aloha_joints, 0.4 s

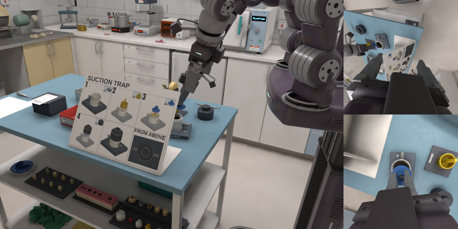R joints -17 16 57 82 32 1 -32, 492 -57 152, 41 13 -91, 29 -96 0, 20. L joints 29 10 -6 127 28 51 120, 368 266 369, 20 -31 -93, 25 93 -26, 94. Torso joints 854. Base. Camera 253 1008 613, 22 -87 -43, -97 -26 3
[0.505, 0.170, -0.103, 2.219, 0.489, 0.893, 2.095, 1.00, -0.292, 0.281, 0.989, 1.423, 0.556, 0.009, -0.556, 0.22, 0.854, 0.000, 0.000, 0.000]

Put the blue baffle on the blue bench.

[0.503, 0.174, -0.103, 2.215, 0.489, 0.892, 2.096, 1.00, -0.258, -0.185, 1.642, 1.257, 0.565, -0.008, -0.556, 0.00, 0.854, 0.000, 0.000, 0.000]
